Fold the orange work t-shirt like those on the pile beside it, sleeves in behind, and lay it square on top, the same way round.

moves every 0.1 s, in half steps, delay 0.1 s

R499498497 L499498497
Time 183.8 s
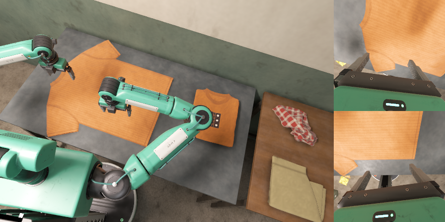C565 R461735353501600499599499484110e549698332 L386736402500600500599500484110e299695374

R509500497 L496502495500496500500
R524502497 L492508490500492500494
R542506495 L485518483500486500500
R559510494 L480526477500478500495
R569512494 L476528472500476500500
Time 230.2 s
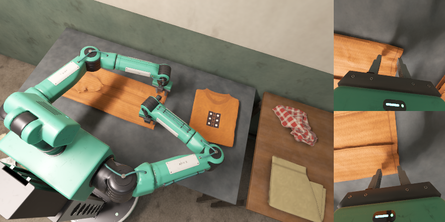C565 R499787363500600501595500469043e567731300 L516787413499600501595501468044e424717416

hold
hold
R500504500 L500502500499500497500
R500510500 L500508500
R500512500498502499500 L500512500
R500512500 L500512500
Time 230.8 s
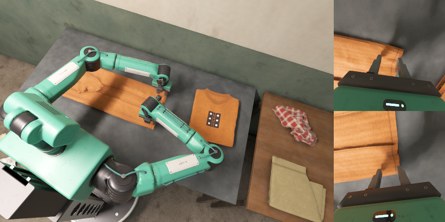C565 R499789363500600501595500468043e567732300 L516788413500600500595500468044e424718416

R500512500 L498510499
R498510499 L497510501
R497506498
hold
R497498501
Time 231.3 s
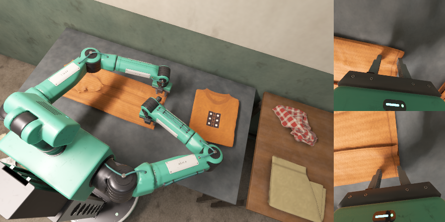C565 R500792363500600500595500468043e567733300 L516791413500600500595500468044e424719416

hold
L497498498
hold
R498500499 L498500499
R498502499 L498502499
R498504499 L498504499
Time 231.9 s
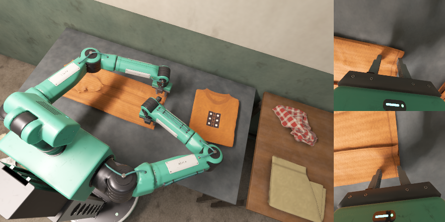C565 R500792363500600500595500468043e567733300 L516791413500600500595500468044e424720416

R498504499 L497504501
R497504501 L496504499
R496506499 L497506498
R496506499 L497506498
R496504499 L496506499
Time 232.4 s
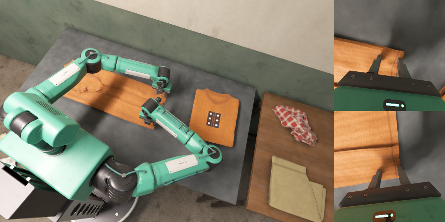C565 R500794363500600500595500468043e566734300 L516793413500600500595500468044e424720416

R494504501500500500495 L494504501500500500495
R494504501 L492504502
R493504500499500502495 L490506501500500500493
R492504502 L492504502
R492504502500500500495 L491504503499500502495
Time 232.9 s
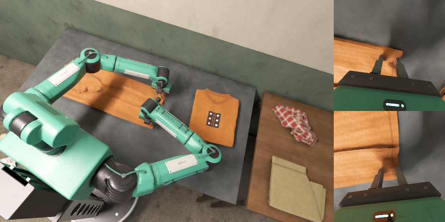C565 R499794363500600500595500468034e566734300 L515793413501600500595499468034e423721417

L491506503
R493504500500500500495 L491506503500500500495
R492504502 L489504502
R492504502499500502495 L489506502501500503495
R492504502 L491506503
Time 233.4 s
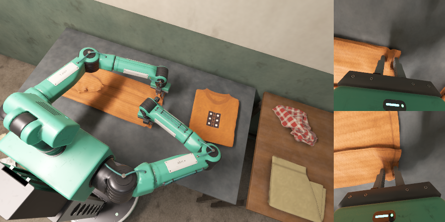C565 R497794364500600500595500468020e565735302 L514793414501600500595499468019e422721417

R493504500500500500494 L492504502500500500495
R493504500 L489504502
R492504502500500500495 L491506503500500500495
R492504502 L492506502501500503500
R493504500499500502497 L492504502501500503496
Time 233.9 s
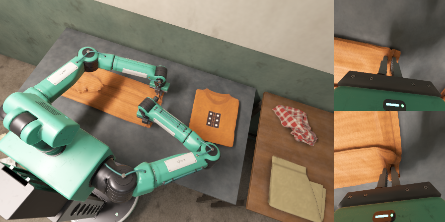C565 R496794364501600500595499468011e565735303 L513793414501600500595499468011e421721418

R493504500 L491504503
L491506503500500500495
L492506502500500500495
R496506499 L492504502
R496504499
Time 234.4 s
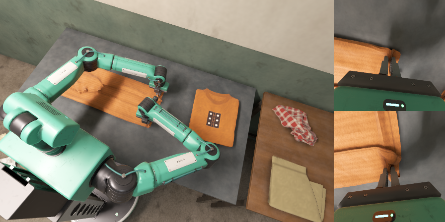C565 R495794364500600500595500468008e565735304 L512793414501600500595499468007e420720419

R496504499 L494506501
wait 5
L494504501
hold
hold
hold
L496506502
hold
hold
hold
hold
L494504501
hold
hold
L497506501
hold
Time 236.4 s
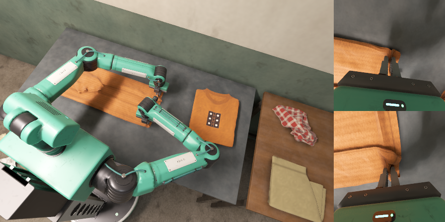C565 R495794364500600500595500468008e565735304 L512793414501600500595499468007e420720419

L494504501
hold
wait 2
L497506501
hold
hold
